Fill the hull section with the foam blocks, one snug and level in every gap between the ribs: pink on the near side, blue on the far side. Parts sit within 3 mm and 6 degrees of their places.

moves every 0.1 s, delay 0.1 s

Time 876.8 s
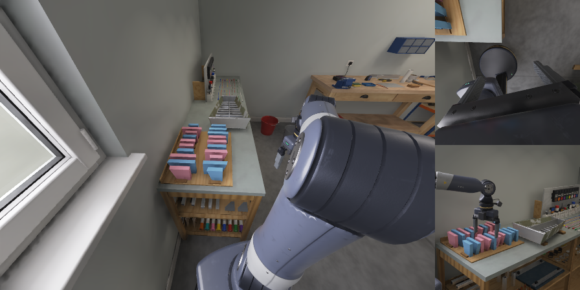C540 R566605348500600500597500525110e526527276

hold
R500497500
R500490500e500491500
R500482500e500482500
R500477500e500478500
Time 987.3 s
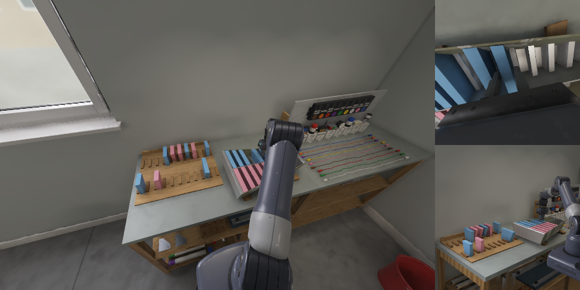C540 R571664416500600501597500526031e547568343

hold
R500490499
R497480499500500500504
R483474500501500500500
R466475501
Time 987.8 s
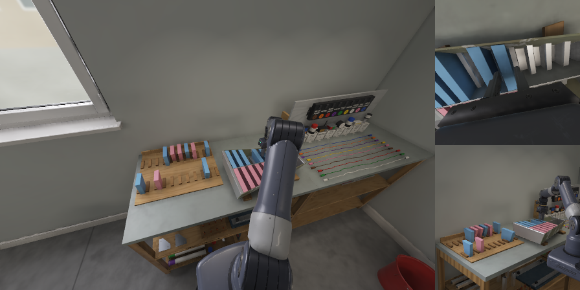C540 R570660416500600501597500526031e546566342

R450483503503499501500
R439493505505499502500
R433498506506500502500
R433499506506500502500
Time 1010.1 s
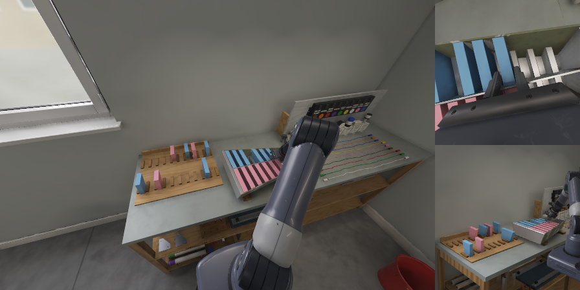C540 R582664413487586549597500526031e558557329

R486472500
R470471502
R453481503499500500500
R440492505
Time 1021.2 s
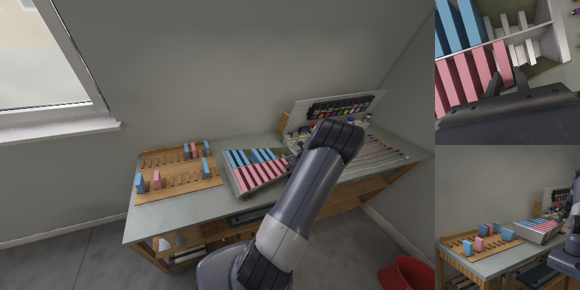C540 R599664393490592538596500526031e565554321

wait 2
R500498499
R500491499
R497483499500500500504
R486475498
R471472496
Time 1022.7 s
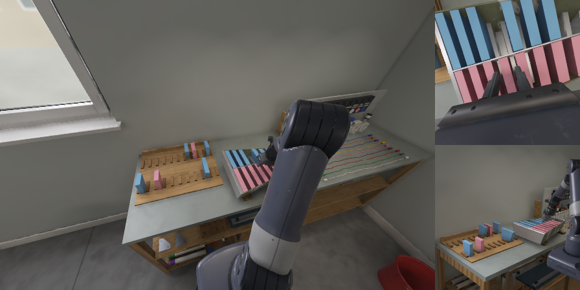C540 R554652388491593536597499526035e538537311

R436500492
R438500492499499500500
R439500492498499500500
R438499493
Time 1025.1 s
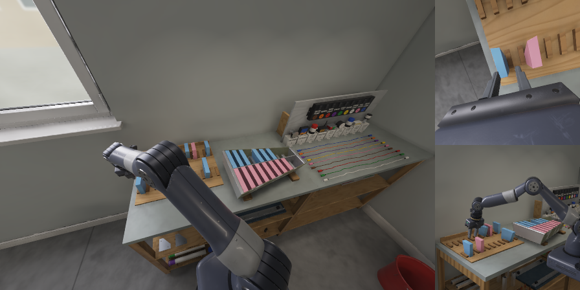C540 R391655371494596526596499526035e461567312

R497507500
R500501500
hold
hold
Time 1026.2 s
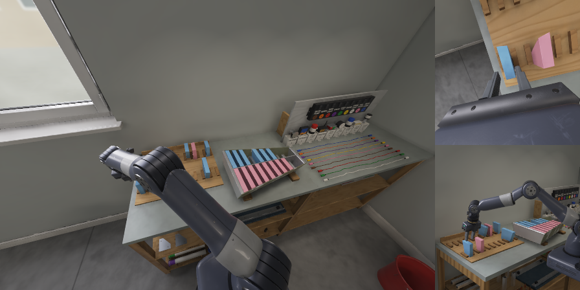C540 R388659370494596526596499526035e459570312

R502509500
R502518500500500501497
R502521499
R502519499500500500497
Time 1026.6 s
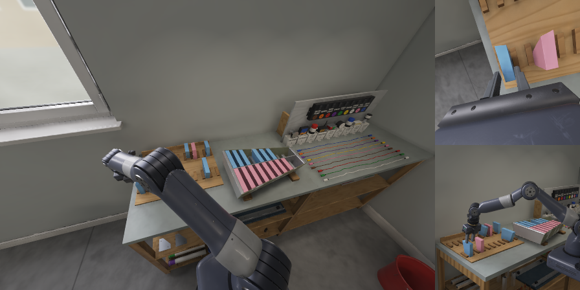C540 R389664370493596526596500526032e458571313

R501511500
R501502500500500500497
R501499499
R501499499500500500497
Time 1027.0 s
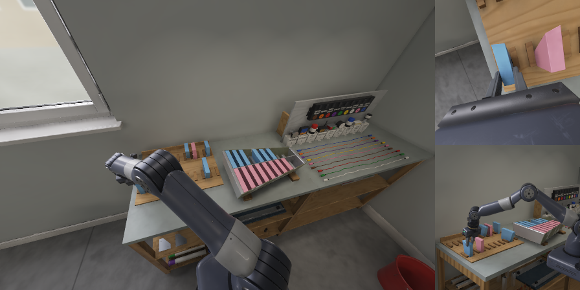C540 R389668370493596526596500526026e457574314

R501499499
R501499499500500500497
R501497499
R501495499500500500497
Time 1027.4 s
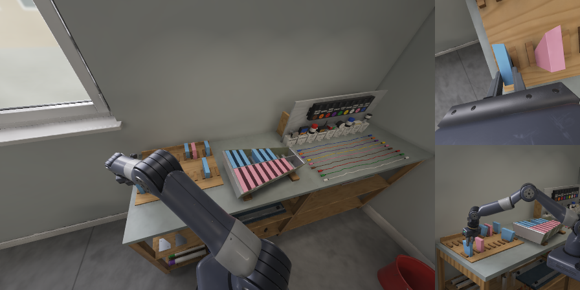C540 R389668370494596526596499526022e457574314

R501488500
R501480500500500501497
R502466500
R503453499
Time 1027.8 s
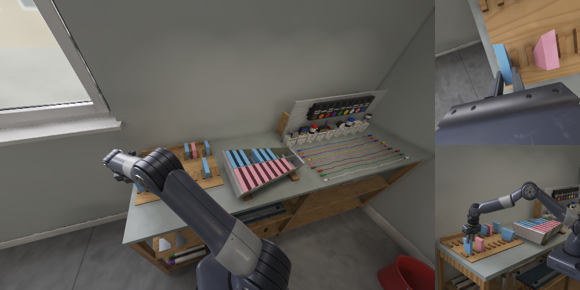C540 R389662370493596525596500526019e458572313

R505443500500500500497
R511442501
R530455506
R548471511
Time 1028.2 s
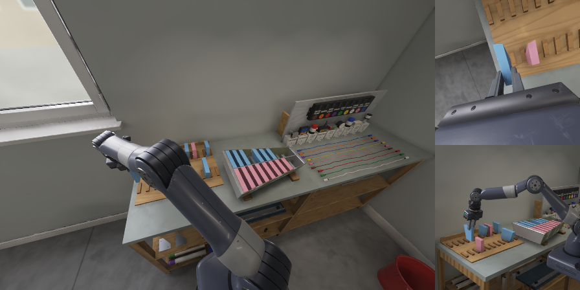C540 R392638371493596526596500527018e464562310

R559486513
R562496513
R562500514
R563500514
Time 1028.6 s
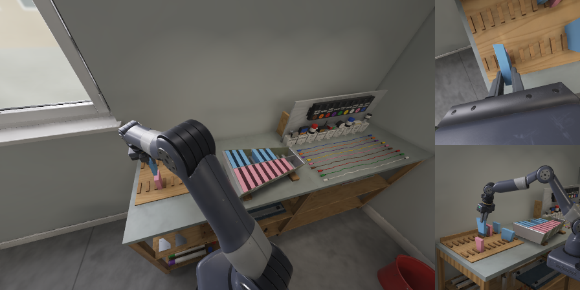C540 R414633376493596526596500527018e479548309

R563499514
R562499514
R561499514
R562499514
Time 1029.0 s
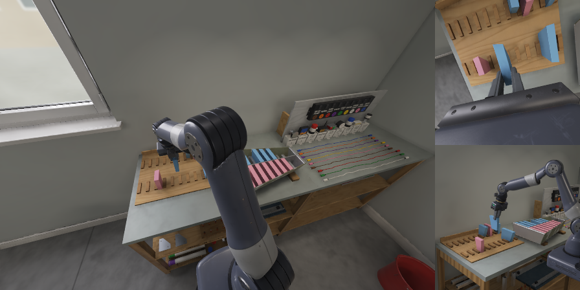C540 R441633382493596525596500527018e494540308

R562499514
R562500513
R562500514
R563500514
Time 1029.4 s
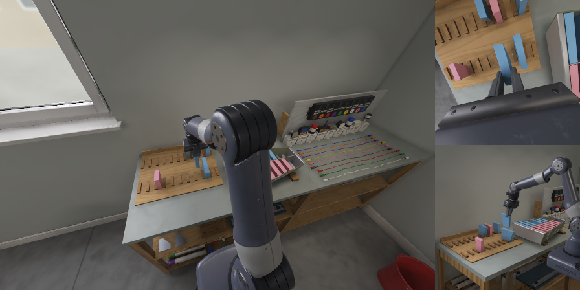C540 R471634389493596525596501527018e506536307

R562499514
R563499514
R561499514
R562499514
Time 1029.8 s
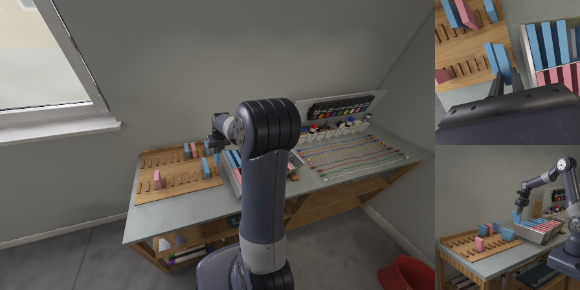C540 R495633395492596525596501527018e516535307

R561500514
R562500514
R561500514
R561499514
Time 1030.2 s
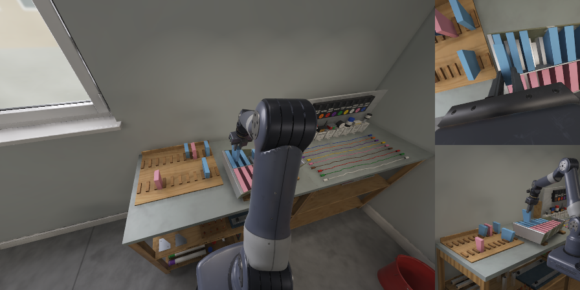C540 R526633402492597525596501526018e525536311

R561499514
R563499515
R563499514
R562499514
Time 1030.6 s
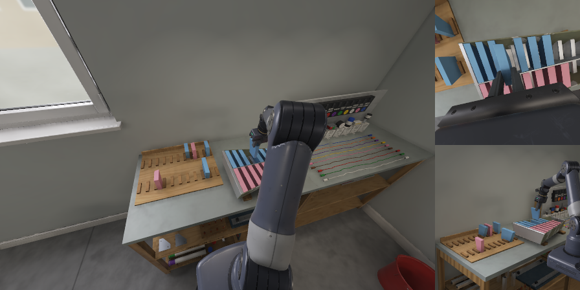C540 R549633407493597525596501526018e535541318

R560500514
R561500514
R561499513
R560500513
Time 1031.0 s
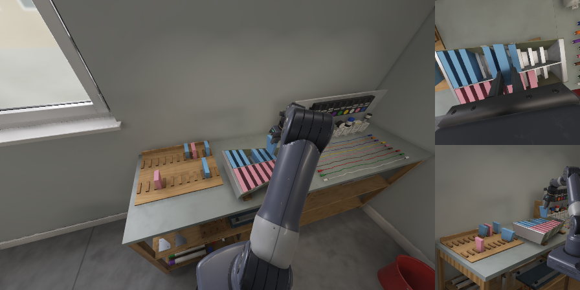C540 R580634414493597525596501526018e548549325

R555503512
R545507510
R528510506
R514511503
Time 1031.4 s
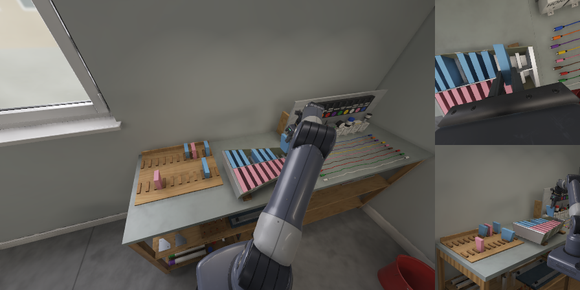C540 R602636419492597525596501526018e561563333

R505506501
R501502500501500499500
R499499499
hold
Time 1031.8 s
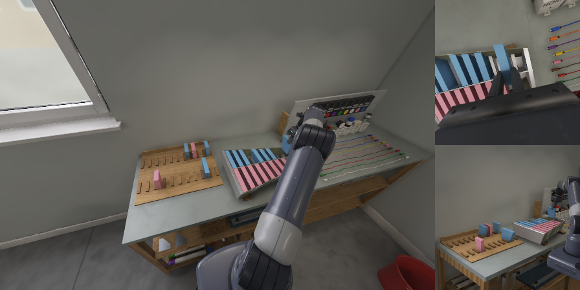C540 R604639420493596525597500526018e564566334

R499500499
R499507499
R499515499
R499524499
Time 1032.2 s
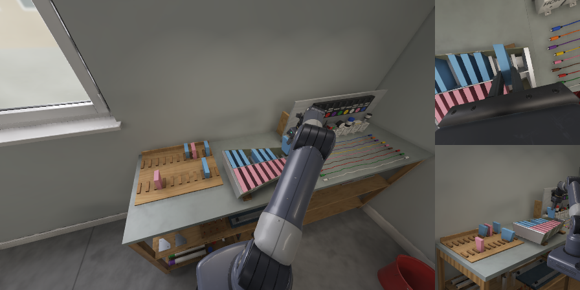C540 R604640420493596526596500526018e563566334

R499530499
R500532498
R500532497
R500529496
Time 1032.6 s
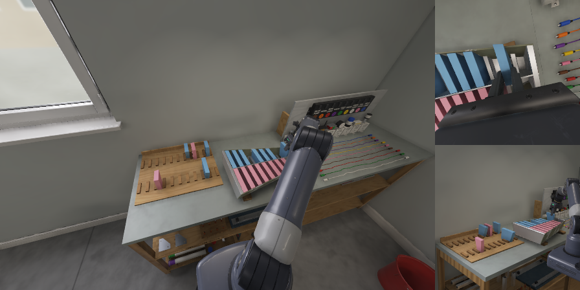C540 R604654419493596525596500526018e565570336

R500524496
R500516497
R500508498500501500513
R500502498
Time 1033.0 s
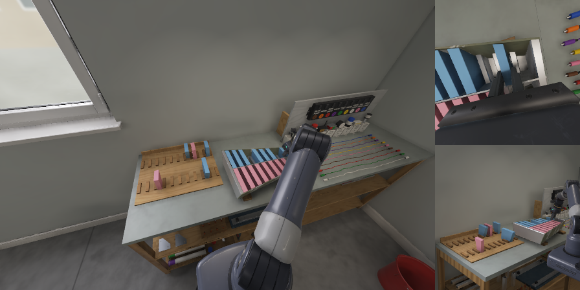C540 R604664418493596525596500526018e566573337

hold
hold
hold
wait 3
R498499499
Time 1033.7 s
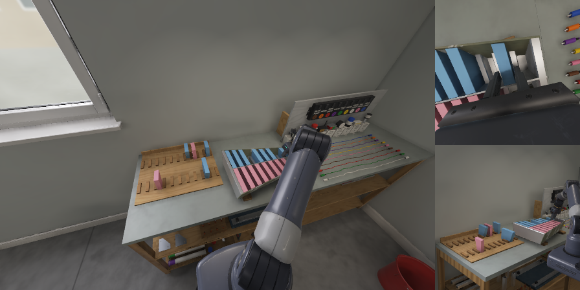C540 R604664418493597525597500526031e566573338

hold
hold
hold
R499491499
R497482498500499500504
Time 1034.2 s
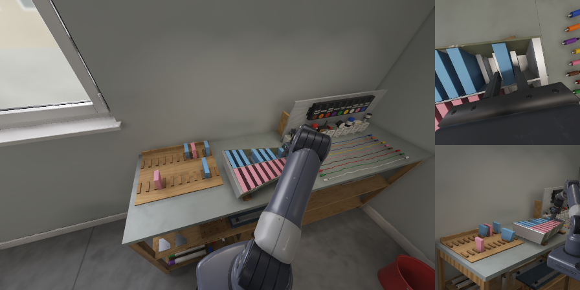C540 R604664418493596525597500526031e566573337

R486474496500497500500
R472473493500495500500
R455481490500488500500
R442492487499481499500
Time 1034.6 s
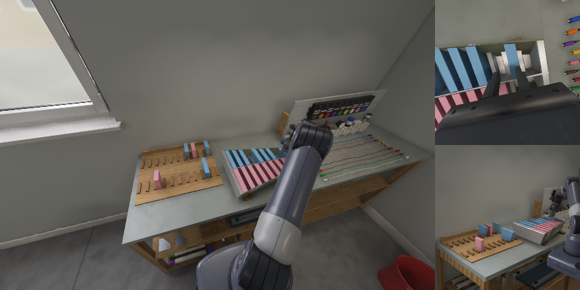C540 R600656417493596525596500528035e562565334

R437498486498474499500
R436499485497470499500
R437500485497468498500
R438499485498468498500
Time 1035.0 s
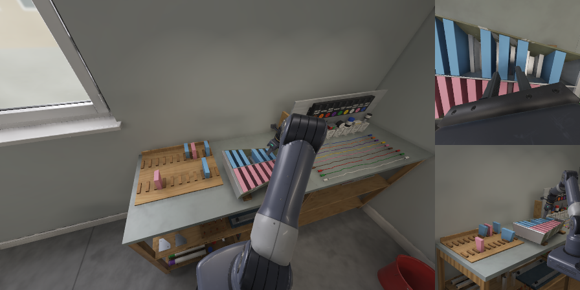C540 R572653411486597519579500562035e550556332

R437499485498468498500
R437500485498468498500
R439500485499469498500
R440499485499469498500
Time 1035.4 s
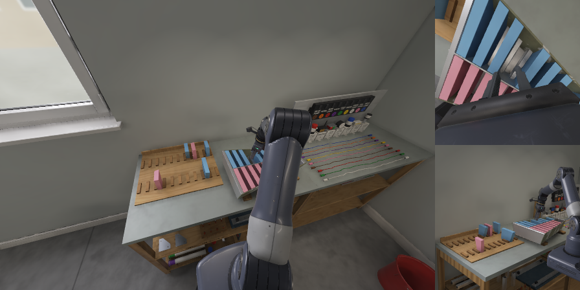C540 R544653405483598508540500592035e537550330

R440499485499468498500
R439500486500468498500
R440500486500469498500
R439499486500468498500
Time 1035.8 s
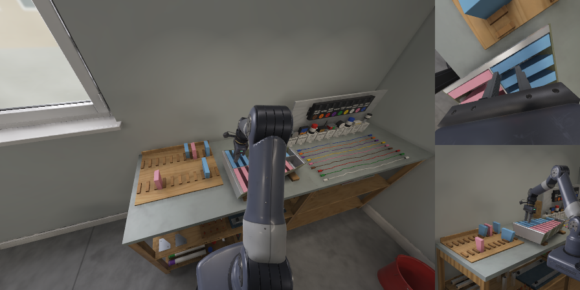C540 R517653399485599499493500600035e525548329

R439499486501468498500
R440499486501469498500
R440499486501469498500
R440500487502469499500
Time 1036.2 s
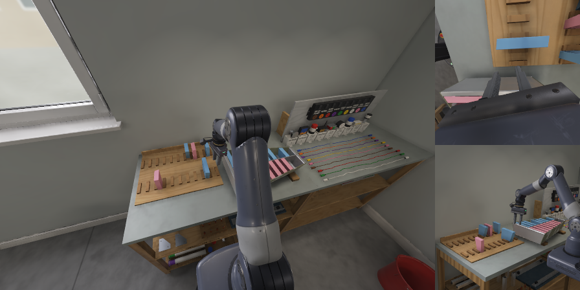C540 R491653394491599494447501585035e511548328

R440499487502469499500
R441499487502469499500
R441500487502469499500
R440499488503468500500
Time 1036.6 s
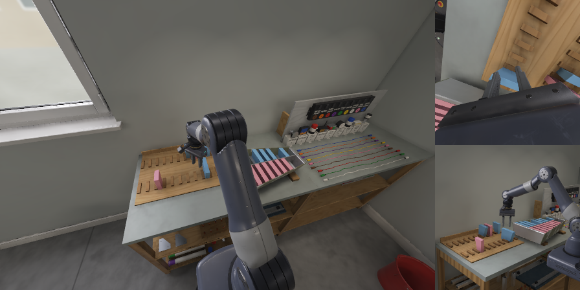C540 R467653389497600493417501555035e497551326

R441499488503469500500
R441499488503469500500
R441499488502471501500
R442500488502475501500
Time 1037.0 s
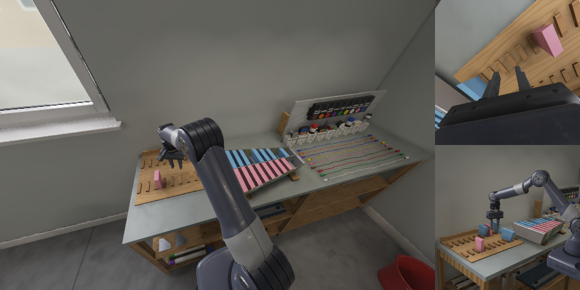C540 R437653384501600497400501504035e483557324

R447505489502482501500
R457509491501489501500
R474512494500495501500
R488512497
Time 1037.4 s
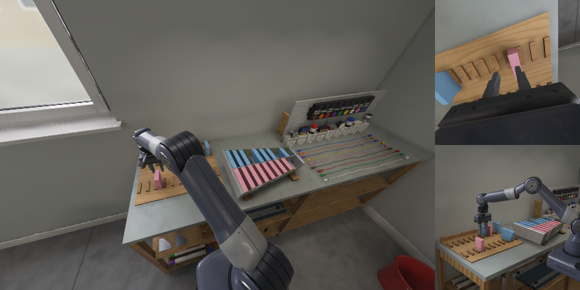C540 R414655379501600499403501475035e470567324

R497507499
hold
hold
hold
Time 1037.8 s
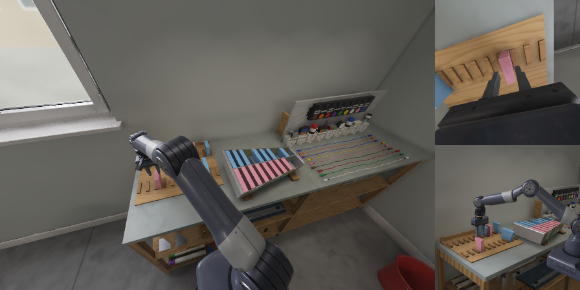C540 R410659379501600499404500474035e468570324

hold
hold
R503499500
hold
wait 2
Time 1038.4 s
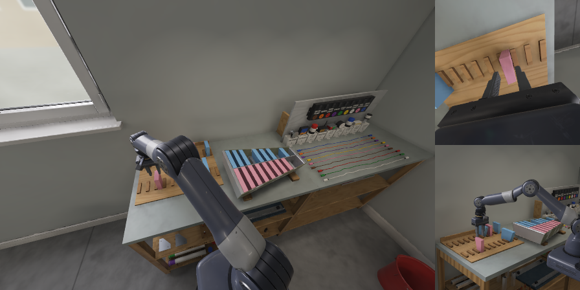C540 R411659379500600499403500474035e468570324

R502506499
R502513499501500500497
R501515500
R501512499
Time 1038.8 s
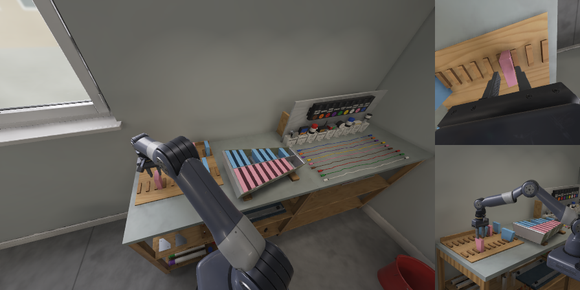C540 R411663379501600500403501474032e468571324

R501507499500500500497
hold
R501499499500500500497
hold
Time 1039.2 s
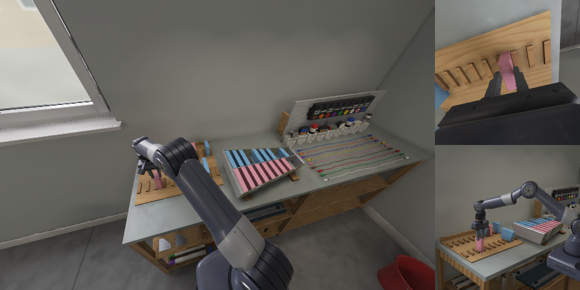C540 R411666379501600500403501474026e467572325

R501499499500500500497
hold
R501499500500500500497
hold
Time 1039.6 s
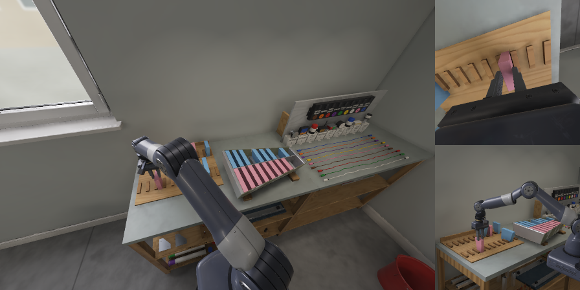C540 R411666379501600500403501474023e467572325

R501499500500500501497
R501499499
R502499499500500500497
hold
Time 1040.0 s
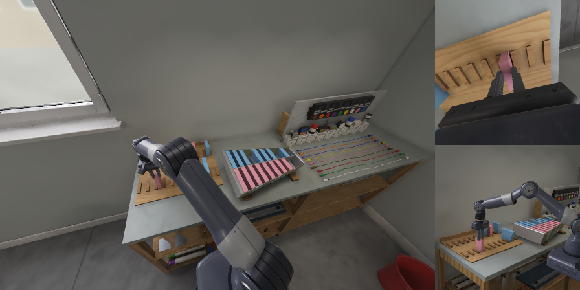C540 R411666379500600500403500474020e467572325

hold
R501497499500500500497
R501490499
R501480499
R501466499
